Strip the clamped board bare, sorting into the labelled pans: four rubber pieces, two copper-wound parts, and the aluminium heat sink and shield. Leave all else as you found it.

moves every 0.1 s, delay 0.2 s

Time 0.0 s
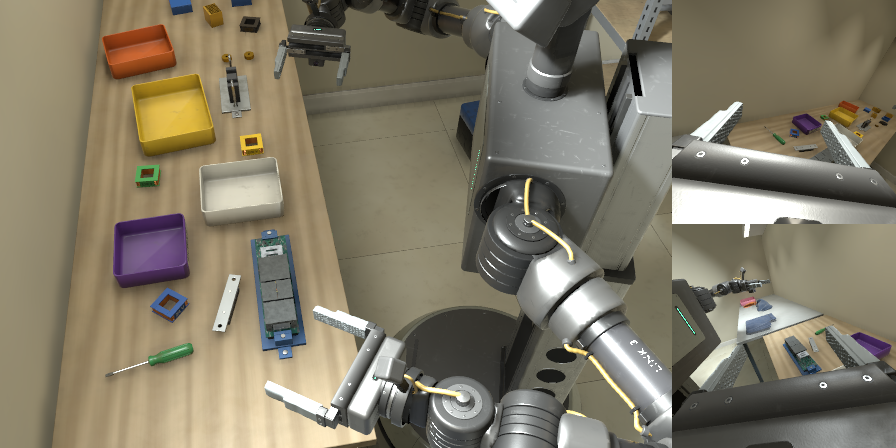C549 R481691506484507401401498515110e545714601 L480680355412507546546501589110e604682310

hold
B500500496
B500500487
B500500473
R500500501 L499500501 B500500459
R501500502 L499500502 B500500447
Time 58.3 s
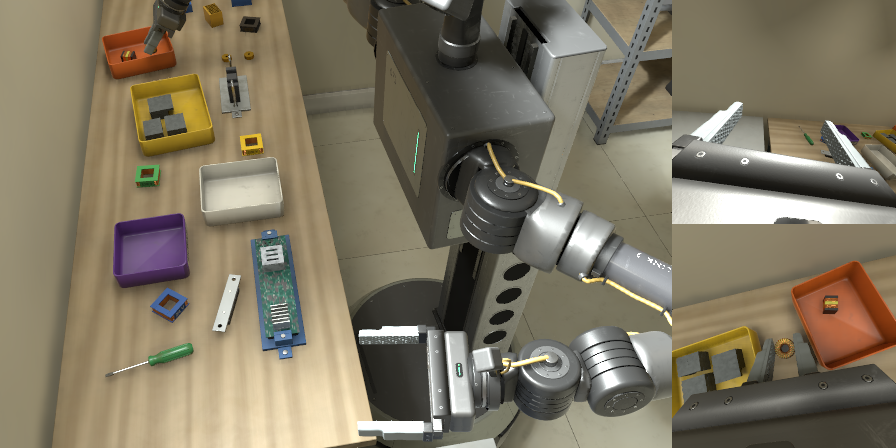C549 R374737604442581492488501599026e475679619 L501680343400507504504501600110e631682356

R478509546501510501500
R483509534501508501500
R490506518
hold
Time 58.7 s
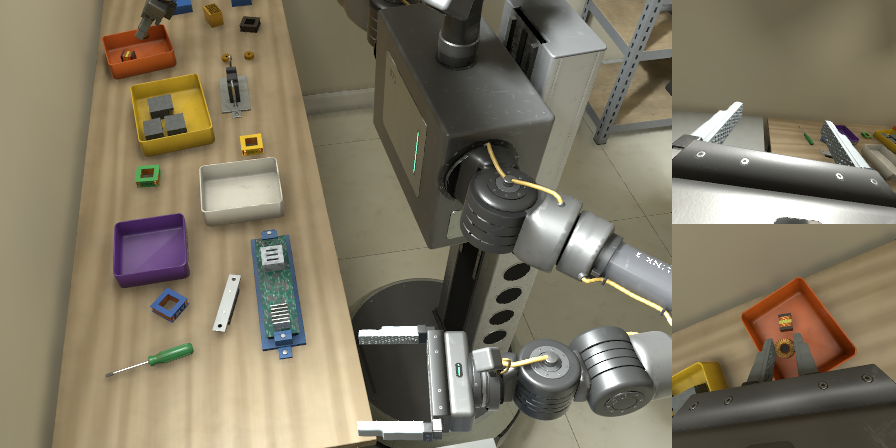C549 R366741623441581501503500600026e468680615 L500680343400507504504501600110e631682356

R499500500500500500500
hold
hold
hold
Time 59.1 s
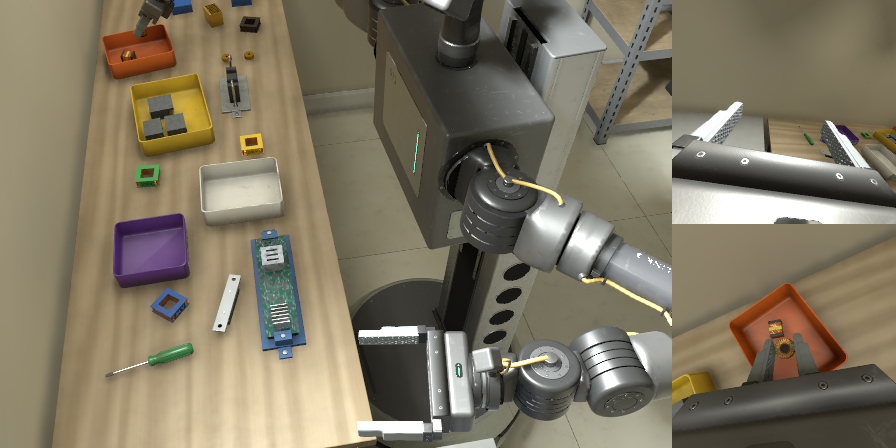C549 R365741625441581502504500600026e467680614 L501680343400507504504501600110e631682356

hold
R500499499
hold
R499499499
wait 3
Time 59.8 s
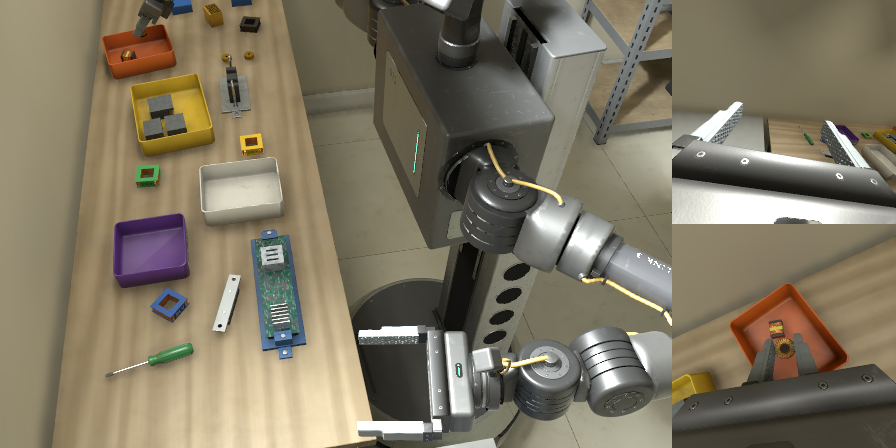C549 R365741625441581502504500600026e466680613 L501680343400507504504501600110e631682356

R501513500
R501527500
R501539500
R500539500e498513498
R501532500e498509498
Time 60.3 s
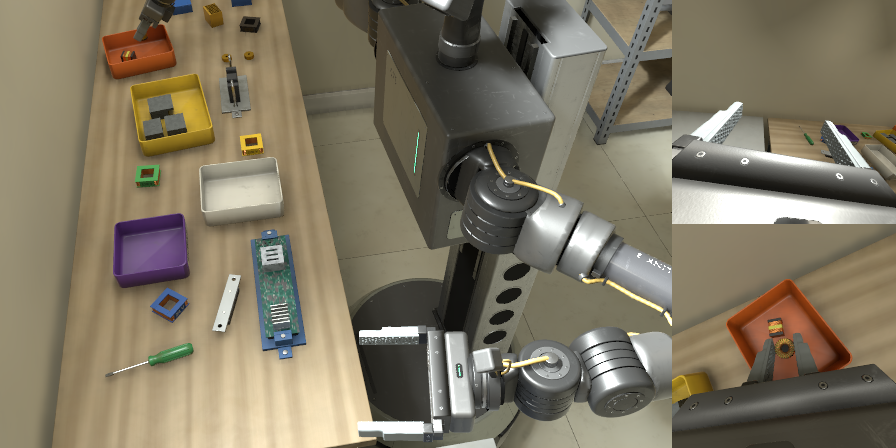C549 R365747625441581502504500600026e466683613 L501680343400507504504501600110e631682356

R501521500500500500514
R501510500
R500504500
R500501500
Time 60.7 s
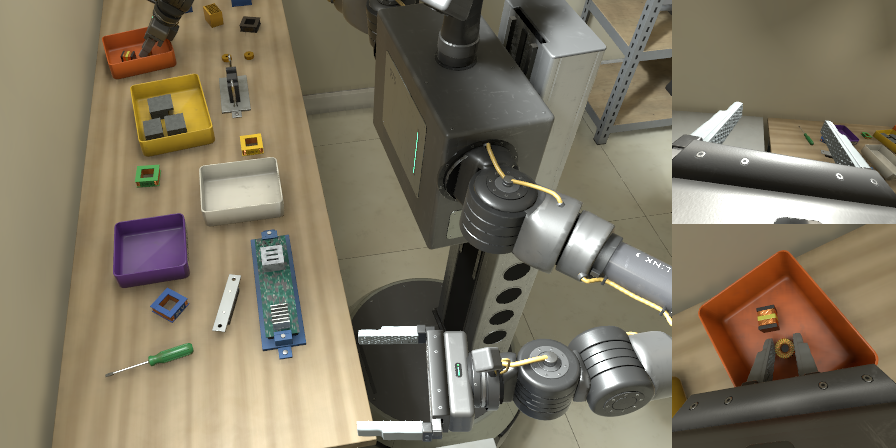C549 R365758625441581502504500600026e465686612 L501680343400507504504501600110e631682356

hold
hold
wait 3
R500486500
R500470499
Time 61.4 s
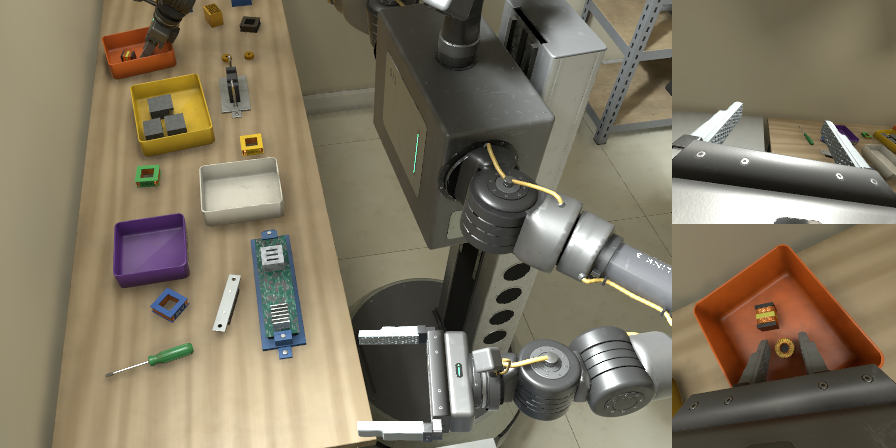C549 R365759625441581502504500600040e465686612 L501680343400507504504501600110e631682356

R503455492500497500500
R508450483500493500500
R515459468500488500500
R521472454500485500503
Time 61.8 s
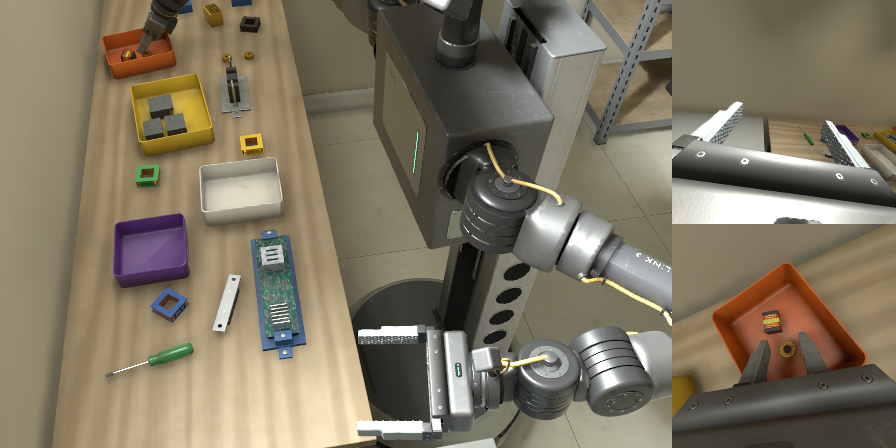C549 R366747623441581501502500600040e468681615 L500680343400507504504501600110e631682356

R526486444501483499500
R527493441501483499500
R528498440500484499500
R528500439500485499500
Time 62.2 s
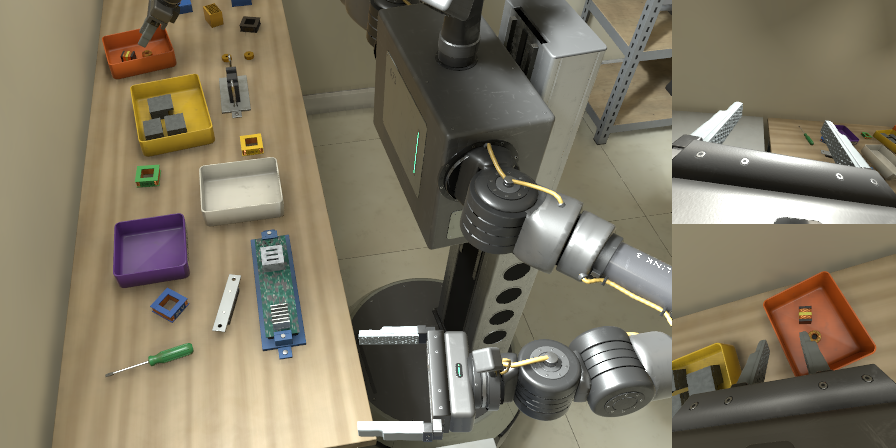C549 R374737606442581491483499598043e476679620 L501680343400507504504501600110e631682356

R528501439500486499500
R528501439500486499500
R528501440500486499500
R529501439500486499503e496497497
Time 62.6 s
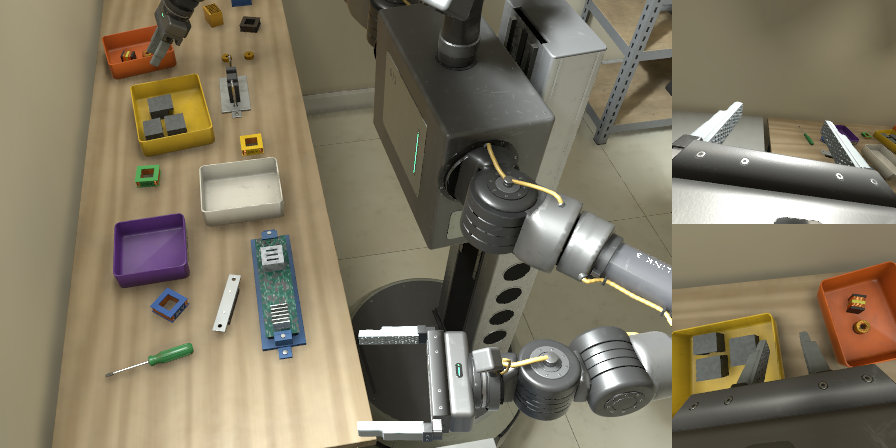C549 R384737583445581481464498593043e478679621 L501680343400507504504501600110e631682356

R529501440499486499500e493496495
R529501440499486499500
R529501439500486499500
R528500440500486499500
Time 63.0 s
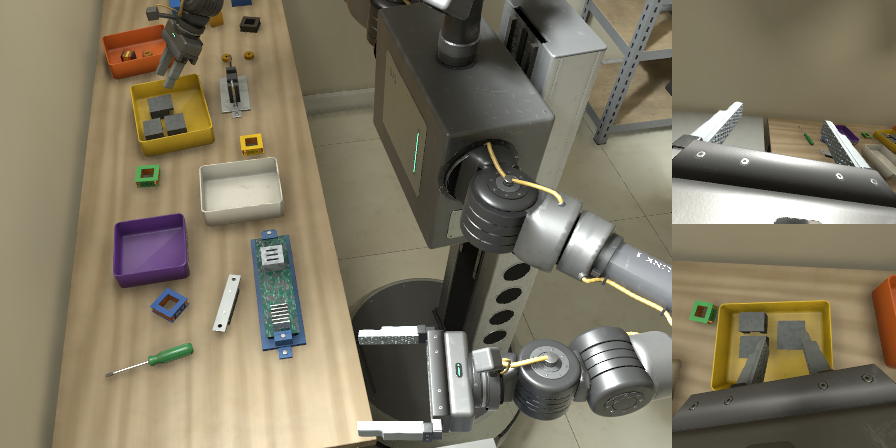C549 R395737561450582471448498586046e476678620 L501680343400507504504501600110e631682356

R528500440500486499500
R529501441500486499500
R528500442500486500503e472494478
R529500441500486499500
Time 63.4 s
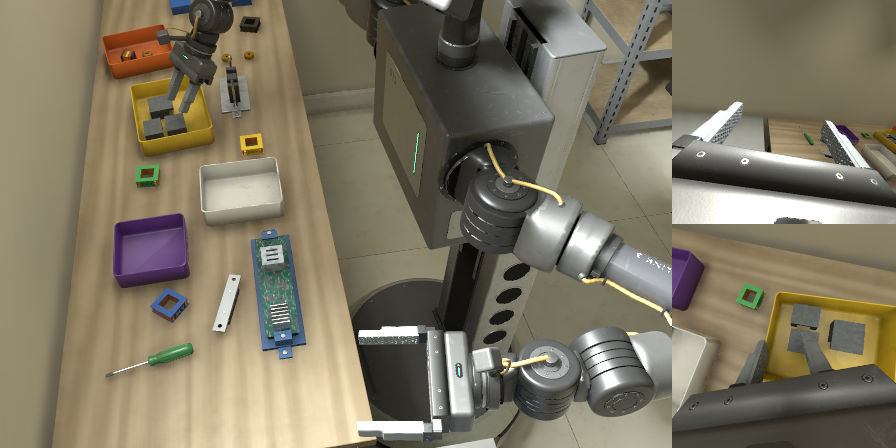C549 R406737538457582463434498575046e467678614 L501680343400507504504501600110e631682356

R528499441500486499500
R529500441500486499500
R529500442500486500500
R529500442500486499500
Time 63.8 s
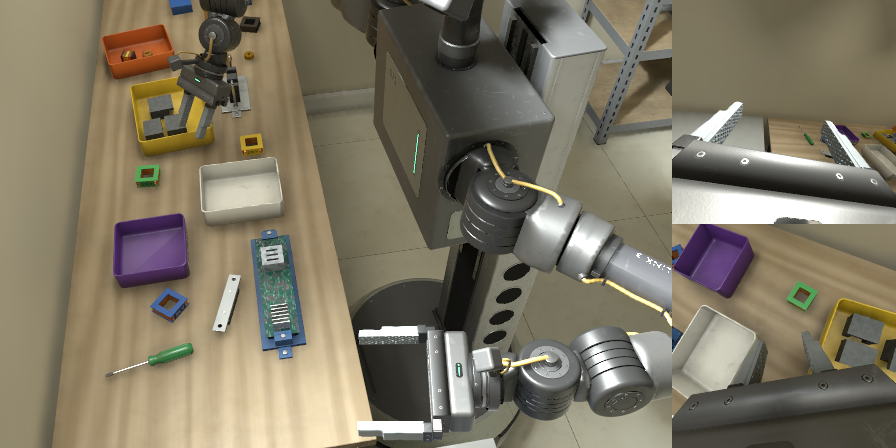C549 R417737515464583456421498561049e455676603 L501680343400507504504501600110e631682356

R529500442500486499500e466492453
R529500442500487499503
R529500442501487500500
R529500442501486500500
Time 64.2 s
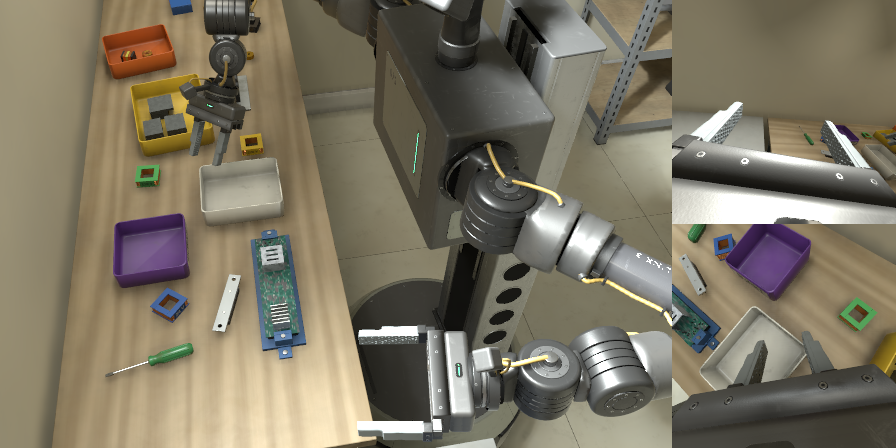C549 R428737493474583451411499546049e442673585 L500680343400507504504501600110e631682356

R529500442500486500500
R529500443500486499500e481497441
R529500443500487499500e485496439
R529499442500486499500e489497438
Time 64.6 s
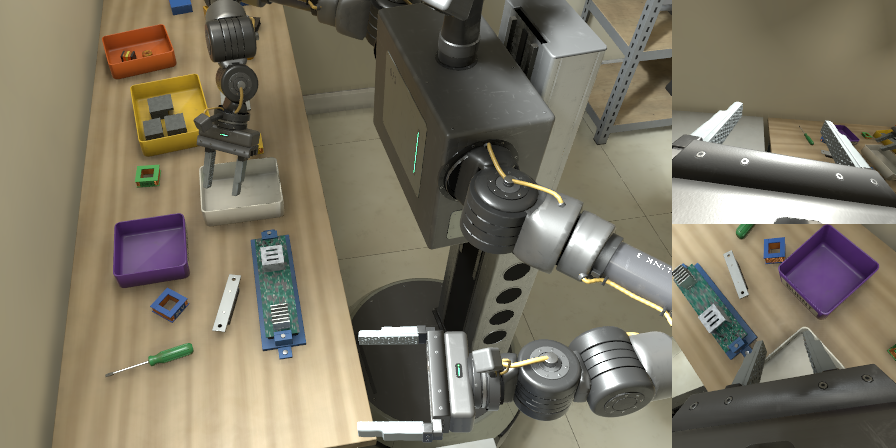C549 R439737471483584448404498529052e432672562 L501680343400507504504501600110e631682356

R530500443500486500500e493500439
R529500443500485500503e497501440
R529502443500484500500
R529503443500484499500
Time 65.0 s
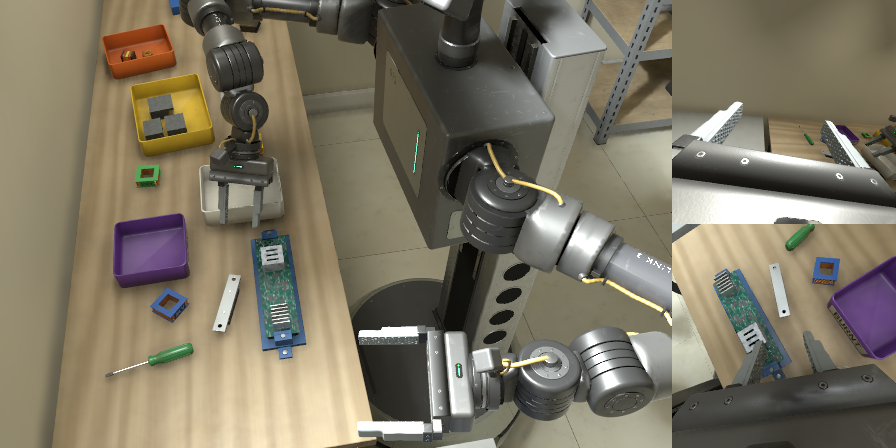C549 R450737449493584446401499511052e429671538 L501680343400507504504501600110e631682356

R529505444500486499500
R528507446500488500500
R523508456500491500500
R517507468500494500500
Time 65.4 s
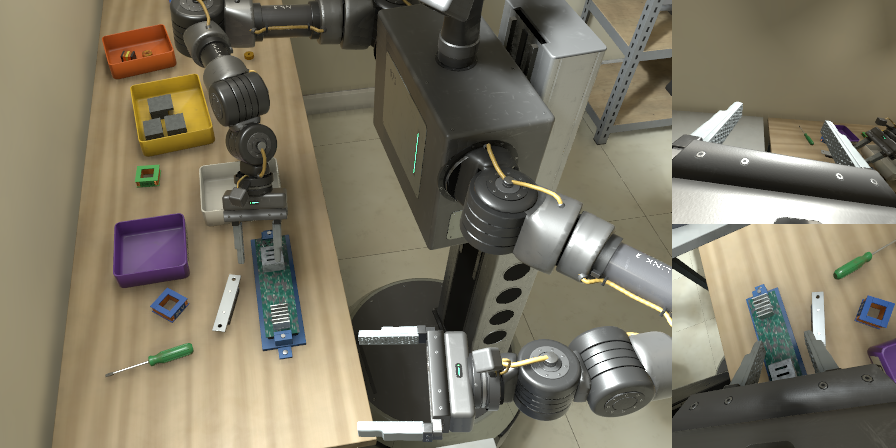C549 R461739427505584447400500491055e431674516 L500680343400507504504501600110e631682356

R509505483
hold
hold
hold
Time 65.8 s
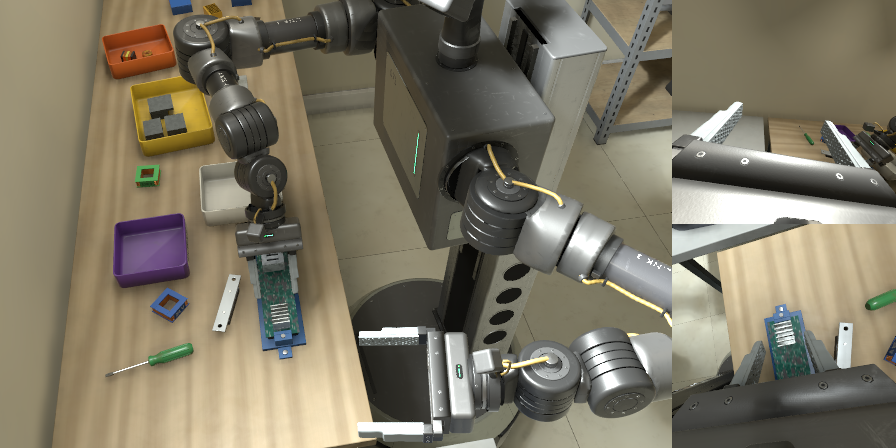C549 R467741416509585447401500484055e434676507 L501680343400507504504501600110e631682356

R500499500
hold
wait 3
R501509497
R502518493
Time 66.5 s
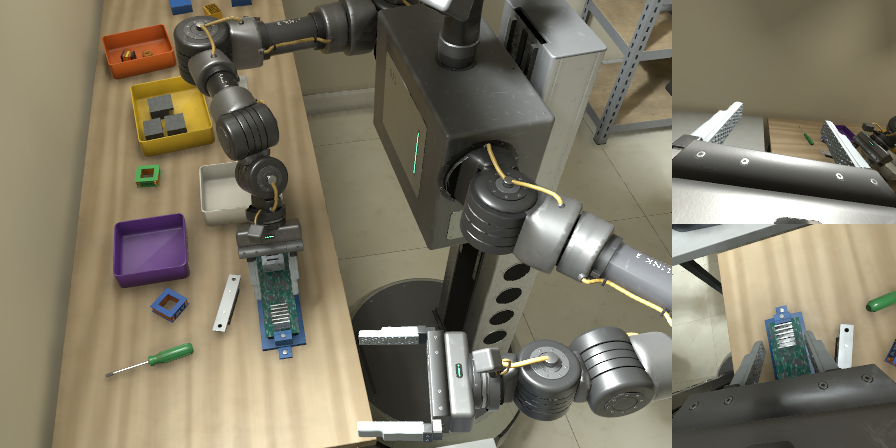C549 R467741416508584447401500484055e434676507 L501680343400507504504501600110e631682356

R502525490500499500500
R501525490
R501521492
R501516495500500500460
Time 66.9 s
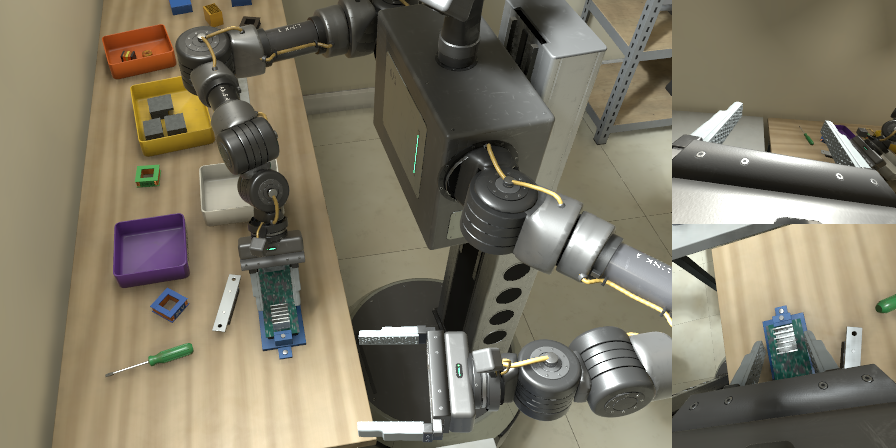C549 R468749413509585447401500483055e435682504 L501680343400507504504501600110e631682356

R501509497500500500460
R501504499500500500460
R500501500499500500460
R500500501500500500469
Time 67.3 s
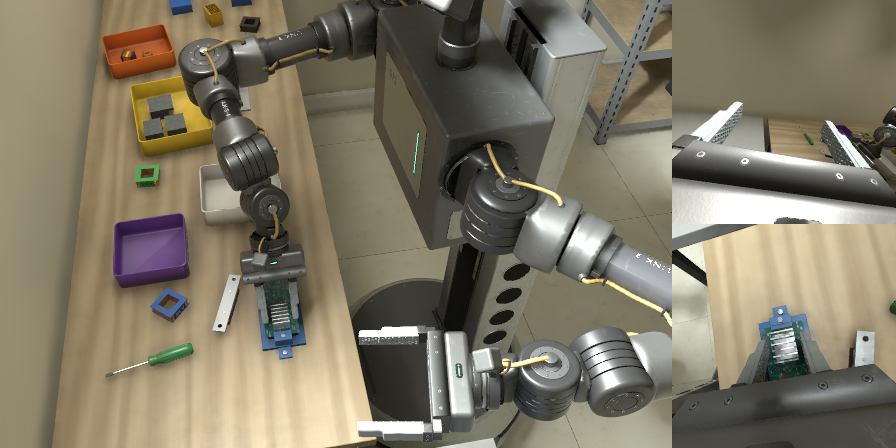C549 R468754411509585447401500483031e435685502 L501680343400507504504501600110e631682356

hold
hold
hold
hold
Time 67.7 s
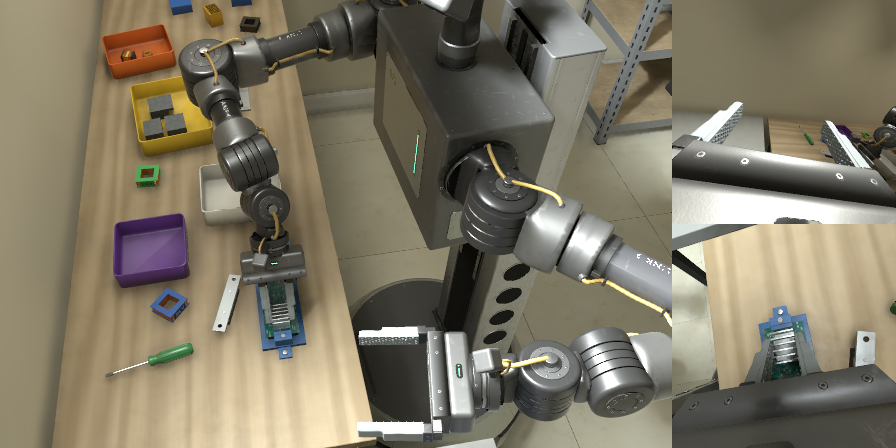C549 R468754411509584447401500483030e435685502 L501680343400507504504501600110e631682356

R500496501
R500490501
R500479501
R499468503
R495465512500501500500e496471512
R489464524500503500500e492469526
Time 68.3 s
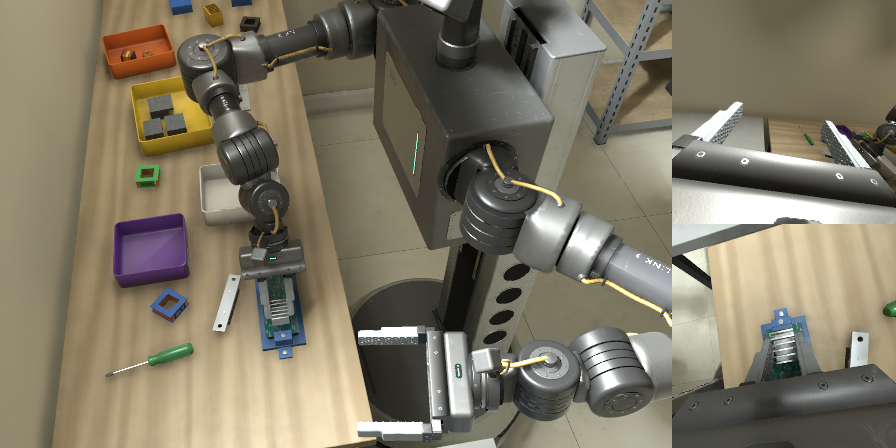C549 R468747412509585447401500483030e435681503 L501680343400507504504501600110e631682356

R482473539500504500500
R478483549500505500500
R476493553500505500500
R476497554500505500500
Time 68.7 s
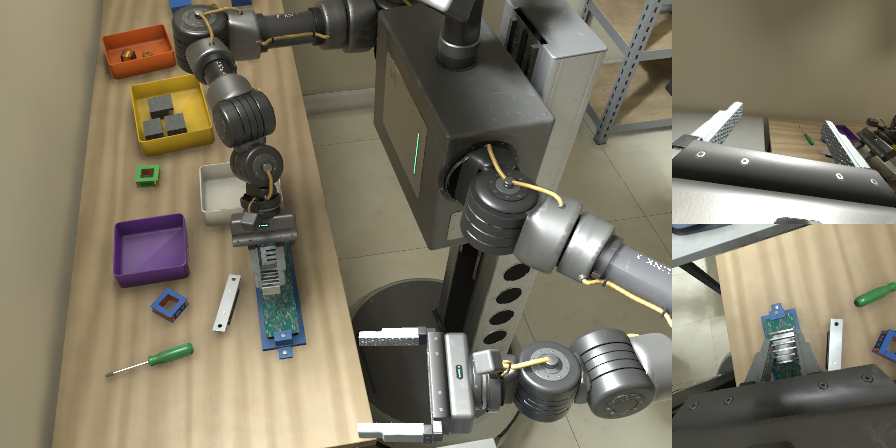C549 R462736424506584447401500488030e431672516 L501680343400507504504501600110e631682356

R476500554501504500500
R476500554501504499500
R476501555500504499500
R476502554500504500500
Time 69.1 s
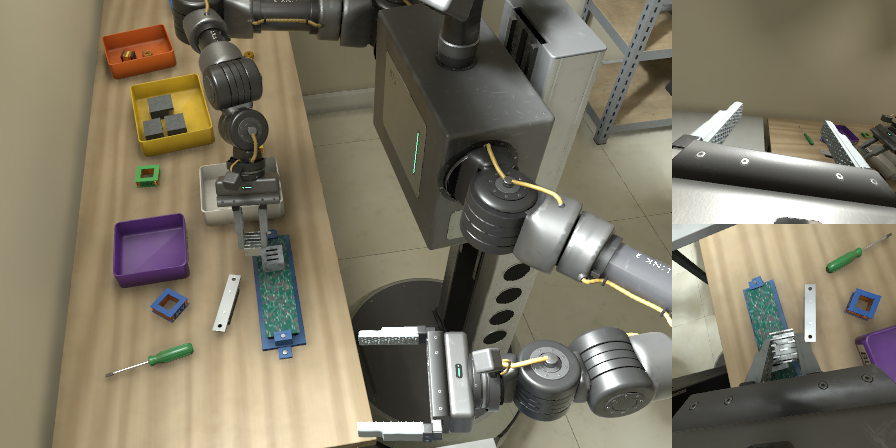C549 R453736445503585447400500494030e429672538 L501680343400507504504501600110e631682356

R476503554500505500500e510502560
R476504553501505500500e513501559
R477507553501504500500e516505559
R478509551501503500500e518509555
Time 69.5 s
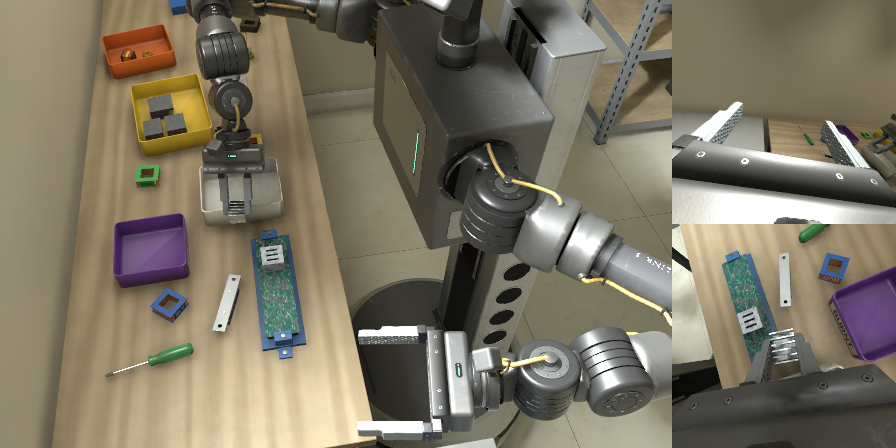C549 R444737465500584446400500500030e432673562 L501680343400507504504501600110e631682356

R482510542e517508544
R487510530500502500500
R493506515
hold
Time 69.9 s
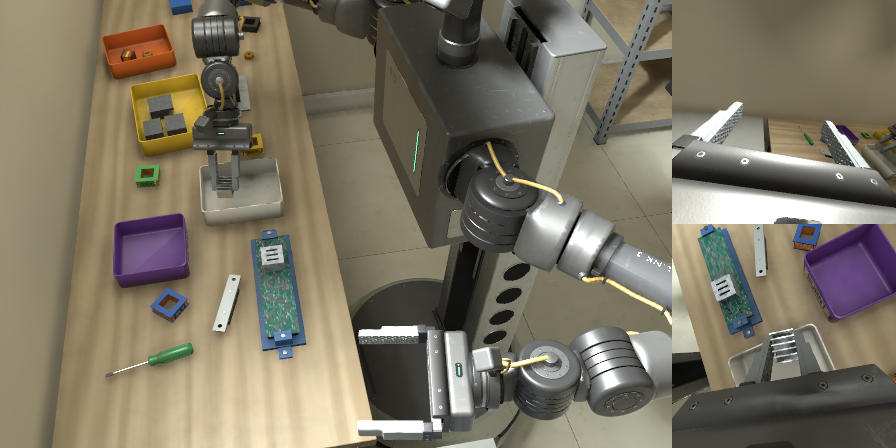C549 R437740482498585447400500503030e438677580 L501680343400507504504501600110e631682356

hold
hold
hold
R499513500
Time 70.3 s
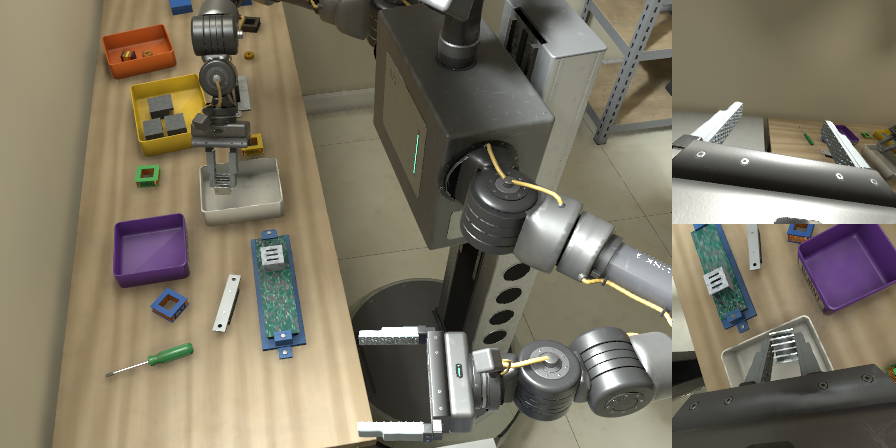C549 R436741483498585447400500504030e439677581 L501680343400507504504501600110e631682356

R499526499
R499538499
R500539500
R500532500
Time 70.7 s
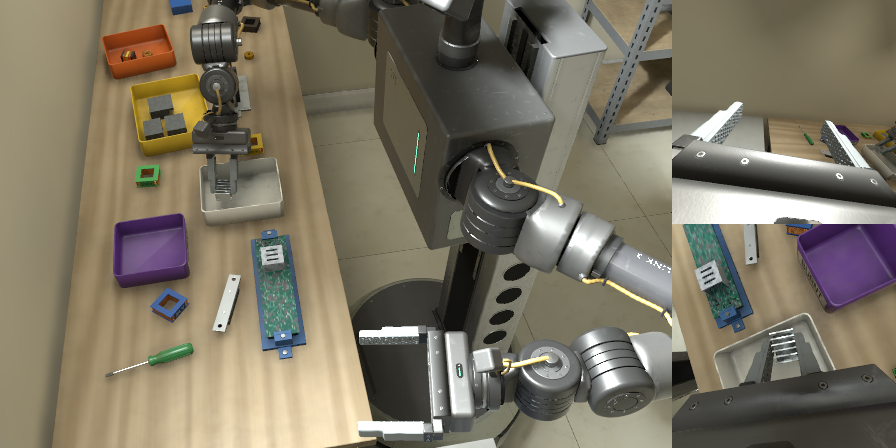C549 R436749483498585447400500504030e439683581 L501680343400507504504501600110e631682356

R501521500500500500513
R500510500
R500505500
hold
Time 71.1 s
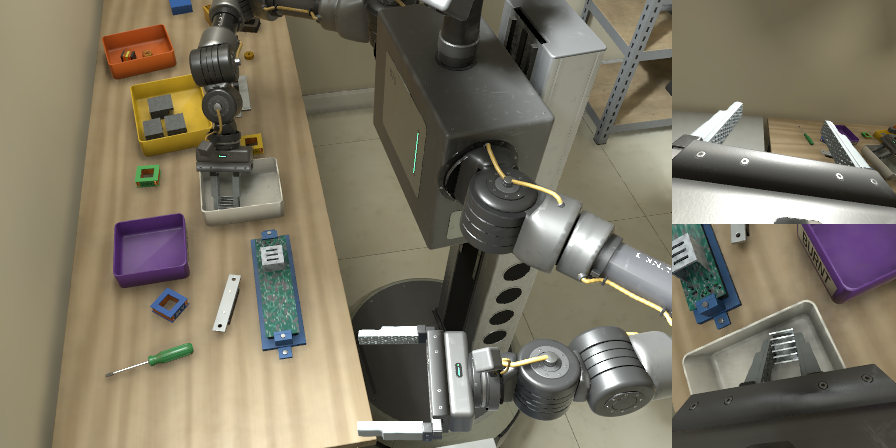C549 R436758483498585447400500504040e439690580 L501680343400507504504501600110e631682356

hold
hold
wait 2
R500486500
R501471500500499500504
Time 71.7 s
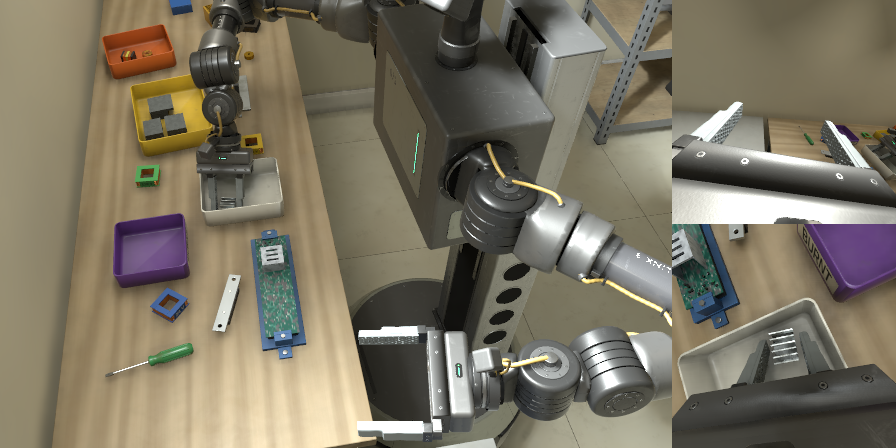C549 R436759483498585447400500504043e439690580 L501680343400507504504501600110e631682356

R503454496500498500500e496466497
R509449490500496500513
R518457476500494500500
R529472463500492500507
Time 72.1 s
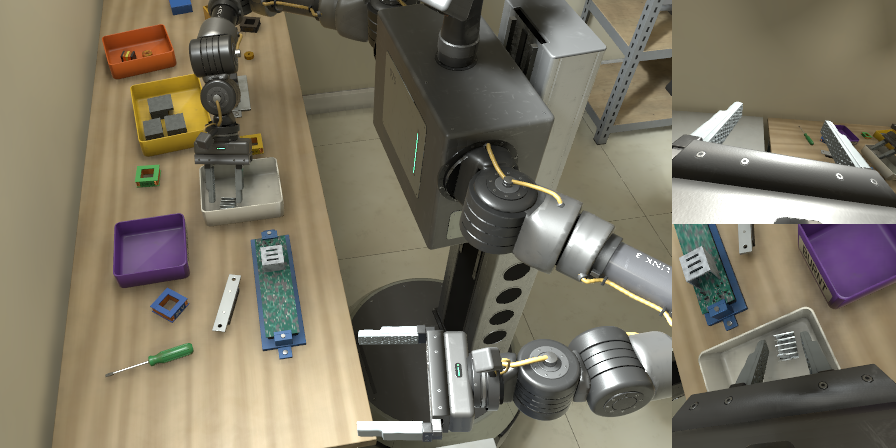C549 R436747482499585447400500503054e438680579 L500680343400507504504501600110e631682356

R535488454500492500500
R537497451500493500503
R537504451499493500500e486499439
R536508454499493500500
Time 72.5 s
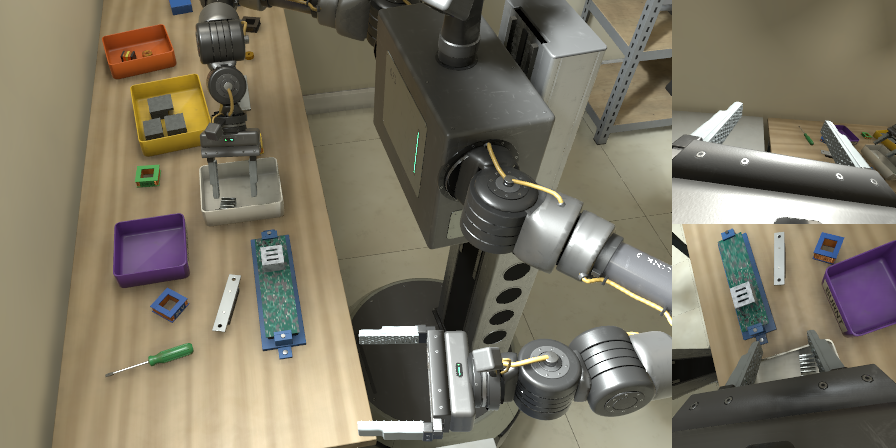C549 R447737468504585447400500493066e432674562 L501680343400507504504501600110e631682356

R530510462499494500500
R522509472
R512505485500498500500
hold
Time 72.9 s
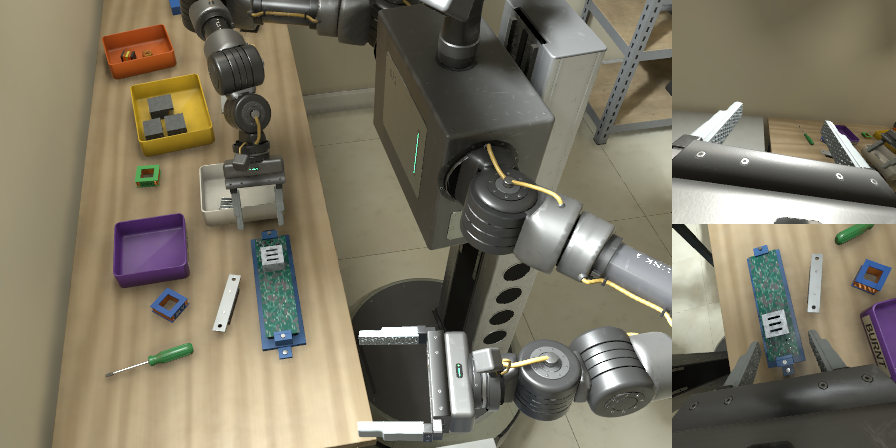C549 R460740452508584447401500485066e429676542 L501680343400507504504501600110e631682356

R500500500
hold
hold
hold
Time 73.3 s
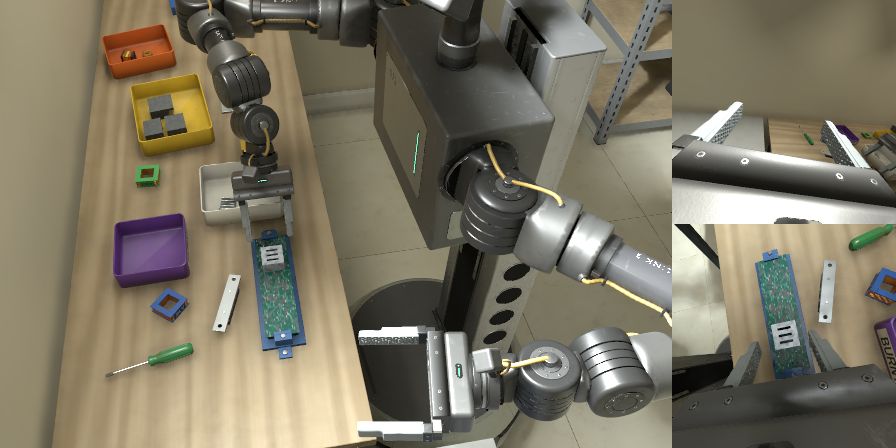C549 R462741449509585447401500484066e429676540 L501680343400507504504501600110e631682356

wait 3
R500510497
R501519493
R502526490
R502525489
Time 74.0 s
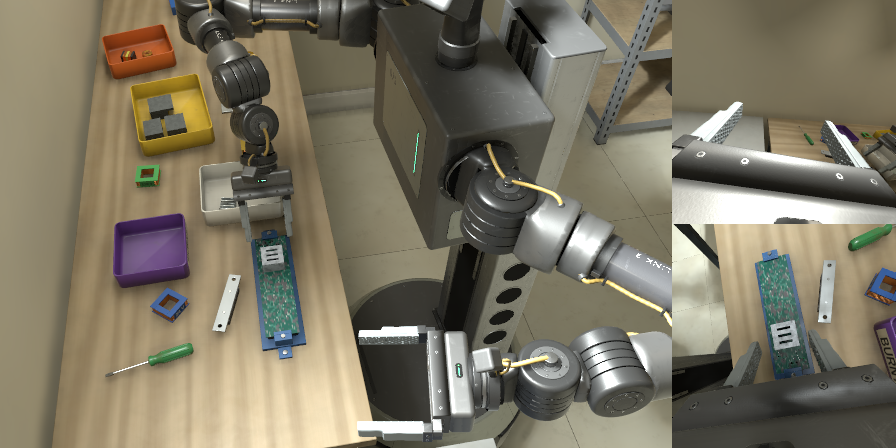C549 R462743449509585447401500483066e429679539 L501680343400507504504501600110e631682356

R502522492
R501516494499501500460
R500509498500501500460
R500504500500500500460
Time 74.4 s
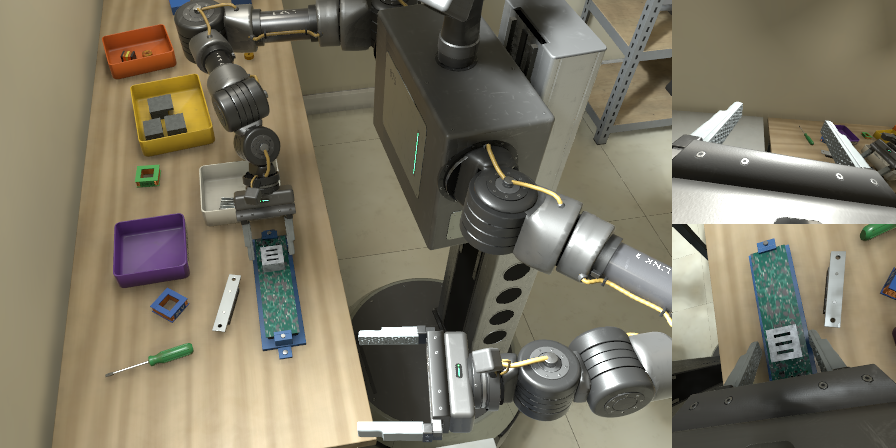C549 R463752445509585447401500483066e429687536 L501680343400507504504501600110e631682356

R500501500500500500460
R500500500500500500490
R500500500500500500490
R500500500500500500490
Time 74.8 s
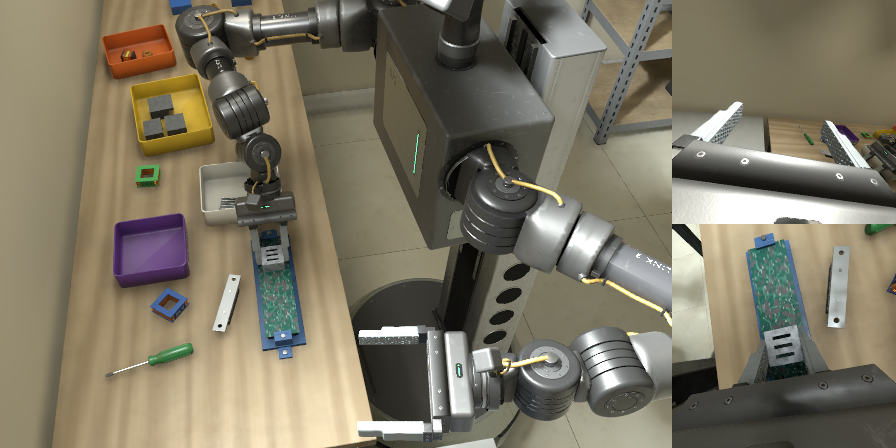C549 R463754444509584447401500484041e429688535 L501680343400507504504501600110e631682356

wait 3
R500496500
R500490500
R500479500
R499469502
R495464511500501500500e500468512
R488464523500503500500e501466529
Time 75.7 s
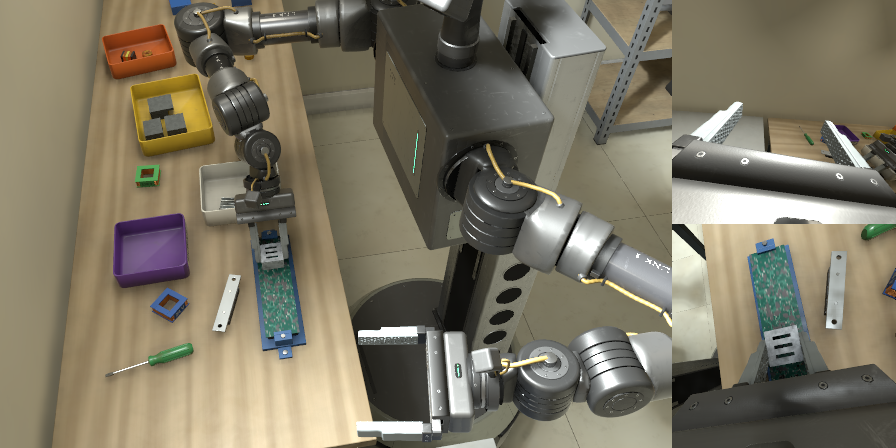C549 R463749445508584447401500484041e429682535 L500680343400507504504501600110e631682356

R481472538500505500500
R477484548500506500500
R475494553500506499500
R473499553501506499500
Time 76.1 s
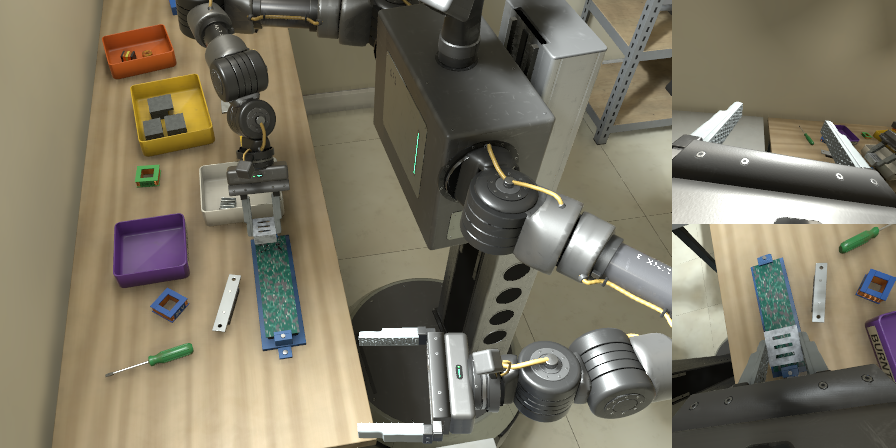C549 R458737454506584447401500489041e430673550 L501680343400507504504501600110e631682356

R473502553501506500500
R474504553501506500500
R475507552500506500500e526506556
R476510550500505500500e527507553
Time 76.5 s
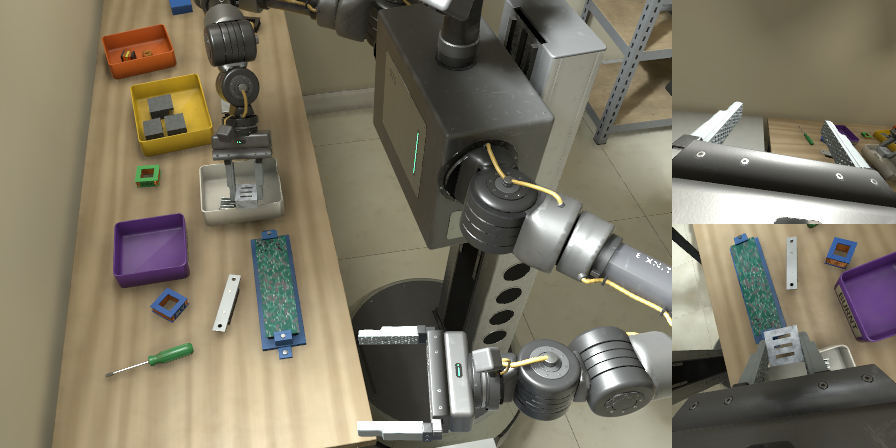C549 R447736475502585447400500497041e436675575 L500680343400507504504501600110e631682356

R480511541500504500500
R485510529
R492507515501502500500
hold
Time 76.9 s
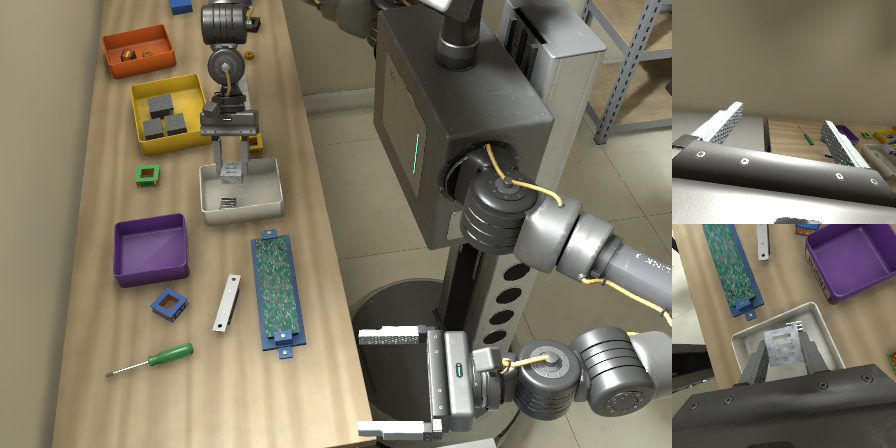C549 R439740492499584446400500503041e445678591 L501680343400507504504501600110e631682356

hold
hold
hold
R500513500
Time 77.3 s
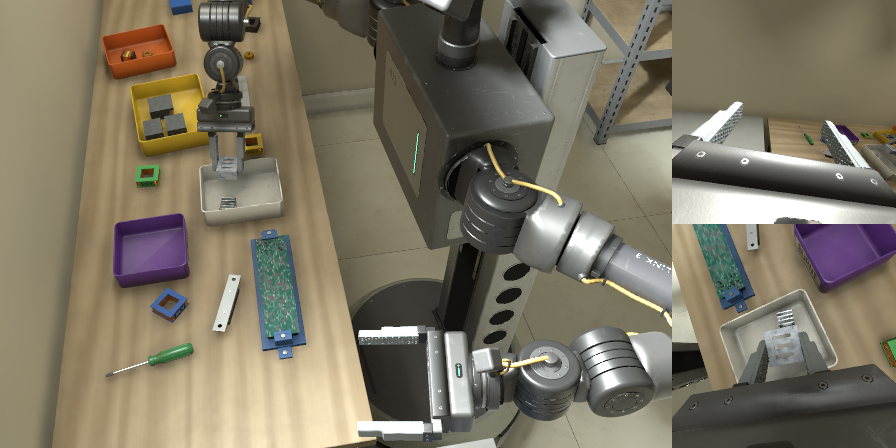C549 R437741495498585447400500504041e446678592 L501680343400507504504501600110e631682356

R500527500
R501538500
R500538500
R500532500
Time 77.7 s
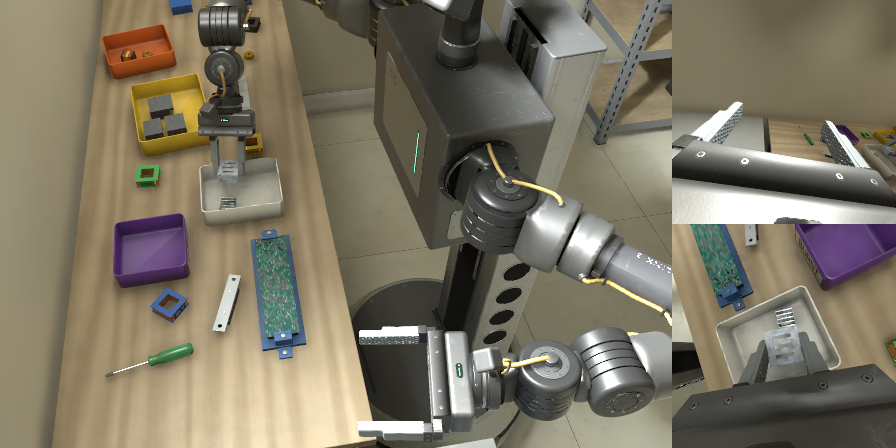C549 R438747495498585447400500504041e446683592 L501680343400507504504501600110e631682356

R500522501500500500513
R500511500
hold
hold
